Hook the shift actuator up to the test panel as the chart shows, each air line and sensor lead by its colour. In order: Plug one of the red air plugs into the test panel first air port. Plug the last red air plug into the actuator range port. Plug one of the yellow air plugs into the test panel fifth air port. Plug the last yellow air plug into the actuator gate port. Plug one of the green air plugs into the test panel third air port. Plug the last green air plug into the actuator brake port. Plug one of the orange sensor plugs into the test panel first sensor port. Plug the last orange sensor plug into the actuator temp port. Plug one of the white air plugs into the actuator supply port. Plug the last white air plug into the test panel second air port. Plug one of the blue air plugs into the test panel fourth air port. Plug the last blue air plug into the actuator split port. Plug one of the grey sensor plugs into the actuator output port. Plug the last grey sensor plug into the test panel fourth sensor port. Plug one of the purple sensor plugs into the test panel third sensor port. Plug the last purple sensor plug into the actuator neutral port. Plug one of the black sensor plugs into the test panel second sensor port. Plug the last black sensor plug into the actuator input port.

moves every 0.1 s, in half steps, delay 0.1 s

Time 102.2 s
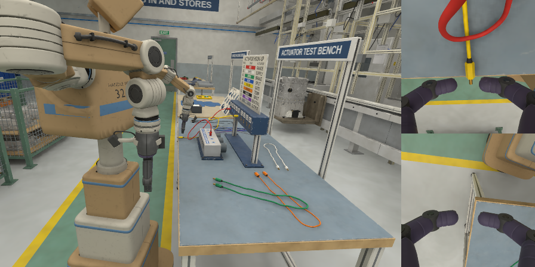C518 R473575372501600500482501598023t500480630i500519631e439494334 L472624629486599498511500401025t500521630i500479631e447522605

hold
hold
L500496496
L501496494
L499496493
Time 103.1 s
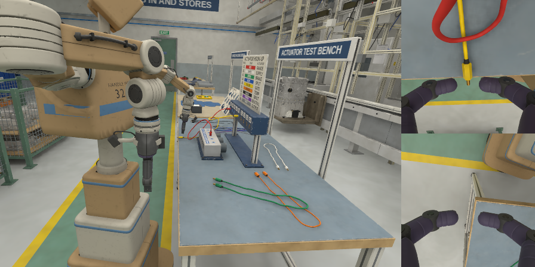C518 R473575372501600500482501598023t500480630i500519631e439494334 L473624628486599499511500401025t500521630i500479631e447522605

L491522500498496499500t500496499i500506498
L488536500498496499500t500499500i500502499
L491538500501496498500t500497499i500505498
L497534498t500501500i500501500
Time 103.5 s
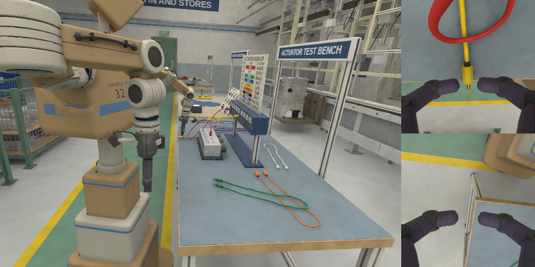C518 R473575372501600500482501598023t500480630i500519631e439494334 L471630629486599497513499401019t500519629i500483630e448527603

L497528498t500498499i500504499e513536485
L498518499t500500501i500498501e511530485
L497508498t500500501
hold
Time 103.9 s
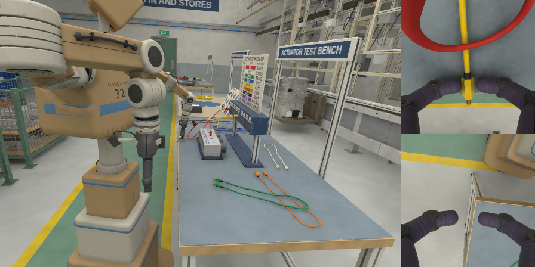C518 R473575372501600500482501598023t500480630i500519631e439494334 L471636629487599498514499401016t500517629i500485629e450532601

hold
Lt500498502i500501502
Lt500496501i500503501
hold
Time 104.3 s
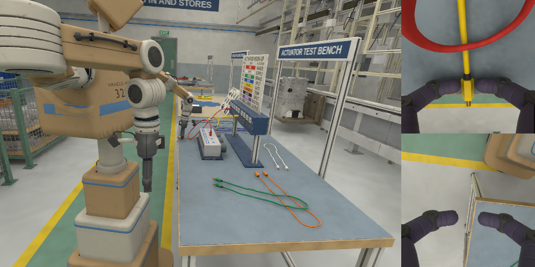C518 R473575372501600500482500598023t500480630i500519631e439494334 L471636628487599498514500401014t500515629i500485630e450532601

Lt500497501i500504501
Lt500499499i500504498
Lt500496497i500509495
Lt500492494i500515491
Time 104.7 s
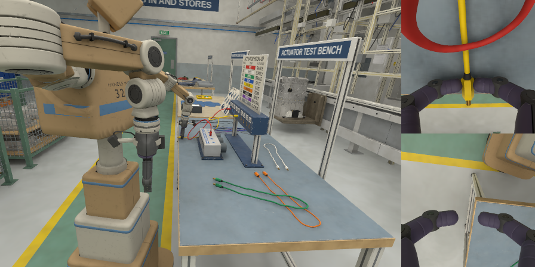C518 R473575372501600500482501598023t500480630i500519631e439494334 L471636628487599498514500401011t500514629i500486629e450532600

Lt500492496i500514493
Lt500492496
hold
hold
L497486498t500490495i500516492
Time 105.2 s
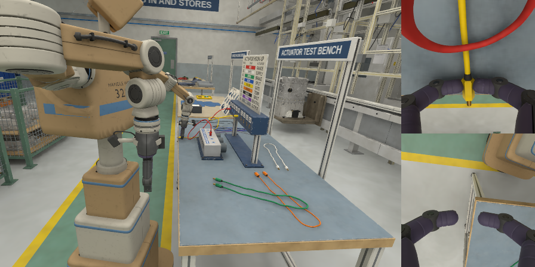C518 R473575372501600500482501598023t500480630i500519631e439494334 L471636629487599498514500401009t500513628i500488629e450532600

L498474499t500489494i500517490
L504462500t500488493i500518489
L512458500i500519489
L508472498t500488494
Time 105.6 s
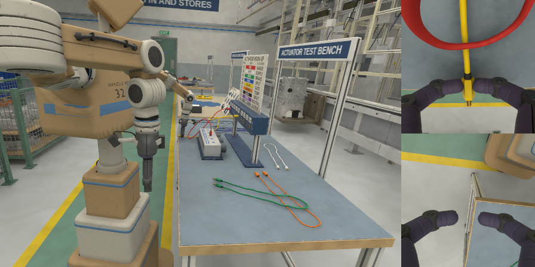C518 R473575372501600499482501598023t500480630i500519631e439494334 L472631629487599498514500401007t500512628i500489629e448528603

hold
L499496497t500490494i500517490
Lt500494496i500512493
Lt500496497i500509495
